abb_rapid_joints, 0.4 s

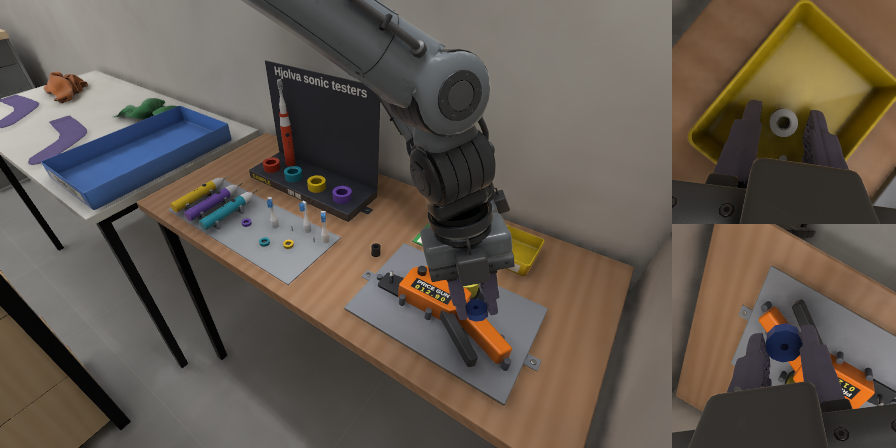R joints 78 5 -129 49 -39 3 -159, 646 -103 191, 29 6 -96, -78 -56 -27, 28. L joints 28 -5 -11 28 21 -32 25, 596 233 28, 43 23 -87, 47 -88 0, 36. Torso joints 672. Base. Camera 707 -459 606, -48 59 -64, 80 60 -4
T_ROB_R: MoveAbsJ [78.5,5.0,-128.7,49.4,-38.5,3.4,-158.7], vmax, fine, tool0;
T_ROB_R: g_MoveTo 27.5;
T_ROB_L: MoveAbsJ [28.1,-4.8,-10.9,28.2,20.6,-31.9,25.4], vmax, fine, tool0;
T_ROB_L: g_MoveTo 35.8;
Set_torso [671.6];
Set_base [0.0,0.0,0.0];

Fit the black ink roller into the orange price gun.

T_ROB_R: MoveAbsJ [78.5,5.0,-128.7,49.5,-38.5,3.4,-158.7], vmax, fine, tool0;
T_ROB_R: g_MoveTo 17.7;
T_ROB_L: MoveAbsJ [19.0,-3.7,-12.0,50.4,24.9,-44.0,18.3], vmax, fine, tool0;
Set_base [-0.2,0.0,0.0];
